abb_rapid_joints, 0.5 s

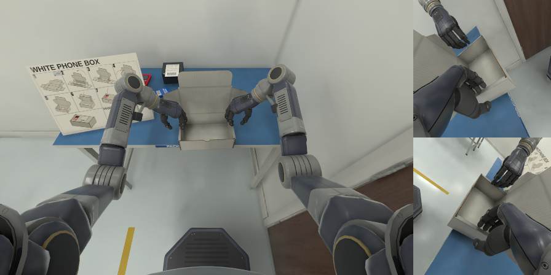R joints 10 50 -13 57 49 -102 -80, 560 -130 901, 0 0 -100, -1 100 0, 26, tips 15 27 124, 21 68 126, 4 68 125, -13 68 122, -28 70 109. L joints 18 45 -23 65 55 -97 -73, 546 131 892, 1 -2 -100, -8 100 -2, 29, tips 15 -27 124, 21 -74 127, 4 -68 125, -13 -68 122, -28 -70 109. Torso joints 594. Base. Head 0 55. Camera 103 0 1445, 57 0 -82, 0 -100 0
T_ROB_R: MoveAbsJ [10.4,50.1,-13.5,57.0,48.9,-102.4,-79.7], vmax, fine, tool0;
T_ROB_R: g_MoveTo 26.2;
T_ROB_R: Set_thumb [14.8,26.7,124.4];
T_ROB_R: Set_index [21.3,67.9,125.7];
T_ROB_R: Set_middle [3.6,67.8,125.4];
T_ROB_R: Set_ring [-13.0,68.2,121.7];
T_ROB_R: Set_little [-27.6,69.8,108.9];
T_ROB_L: MoveAbsJ [17.6,45.4,-23.5,64.8,55.1,-97.3,-72.6], vmax, fine, tool0;
T_ROB_L: g_MoveTo 29.2;
T_ROB_L: Set_thumb [15.1,-26.6,124.4];
T_ROB_L: Set_index [20.8,-73.8,127.3];
T_ROB_L: Set_middle [4.0,-67.7,125.3];
T_ROB_L: Set_ring [-12.7,-68.1,121.5];
T_ROB_L: Set_little [-27.9,-70.1,108.9];
Set_torso [594.0];
Set_base [0.0,0.0,0.0];
Set_head [0.0,55.0];

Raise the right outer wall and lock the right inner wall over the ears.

T_ROB_R: MoveAbsJ [10.4,48.7,-13.7,55.8,48.5,-100.5,-81.4], vmax, fine, tool0;
T_ROB_R: g_MoveTo 26.1;
T_ROB_R: Set_thumb [15.0,26.9,124.4];
T_ROB_R: Set_index [21.1,68.1,125.6];
T_ROB_R: Set_middle [3.8,68.0,125.7];
T_ROB_R: Set_ring [-12.6,67.8,121.4];
T_ROB_R: Set_little [-27.8,69.8,108.9];
T_ROB_L: MoveAbsJ [17.2,46.6,-23.5,66.1,54.7,-99.2,-70.3], vmax, fine, tool0;
T_ROB_L: g_MoveTo 27.4;
T_ROB_L: Set_thumb [15.1,-26.4,124.4];
T_ROB_L: Set_index [20.9,-68.2,125.4];
T_ROB_L: Set_middle [4.2,-69.0,126.0];
T_ROB_L: Set_ring [-12.7,-67.6,121.4];
T_ROB_L: Set_little [-27.8,-70.1,108.9];
Set_base [0.0,0.1,0.0];
